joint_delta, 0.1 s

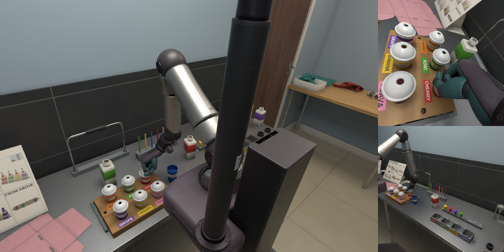R joints 3 57 -11 111 -96 -49 36, 428 50 87, -16 12 -98, 50 87 2, 0, tips 35 65 102, 21 42 64, 5 39 62, -10 38 59, -22 37 55. Torso joints 815. Base. Camera -253 426 828, 64 -57 -52, -64 -77 5

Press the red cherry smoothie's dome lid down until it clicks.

R496506497497494506511500t500500500i500500501m500501502r500500501l501499500 T499 B500500500
